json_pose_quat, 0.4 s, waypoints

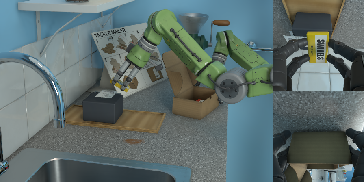R 441 -182 33, 13 53 -84, -98 19 -3, 104, tips 19 -60 147, 18 60 147, -18 63 146, -18 -62 146. L 670 147 149, 53 11 -84, -21 98 0, 34, tips 18 24 146, 18 -27 146, -18 -26 146, -18 25 146. Base. Camera 103 1333 532, 38 -88 -30, -92 -40 1
{"right": {"position": [0.441, -0.182, 0.033], "rotation": [0.231, -0.613, 0.736, 0.170], "gripper": 0.104, "thumb": [0.019, -0.060, 0.147], "index": [0.018, 0.060, 0.147], "middle": [-0.018, 0.063, 0.146], "ring": [-0.018, -0.062, 0.146]}, "left": {"position": [0.670, 0.147, 0.149], "rotation": [0.283, -0.101, 0.953, 0.030], "gripper": 0.034, "thumb": [0.018, 0.024, 0.146], "index": [0.018, -0.027, 0.146], "middle": [-0.018, -0.026, 0.146], "ring": [-0.018, 0.025, 0.146]}, "base": [0.000, 0.000, 0.000]}

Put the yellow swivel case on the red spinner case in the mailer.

{"right": {"position": [0.441, -0.182, 0.034], "middle": [-0.018, 0.018, 0.145], "ring": [-0.018, -0.018, 0.145]}, "left": {"position": [0.520, 0.115, 0.129], "rotation": [0.253, -0.077, 0.964, 0.024], "gripper": 0.019, "thumb": [0.018, 0.008, 0.140], "index": [0.019, -0.003, 0.138], "middle": [-0.017, -0.001, 0.138], "ring": [-0.017, 0.002, 0.139]}}
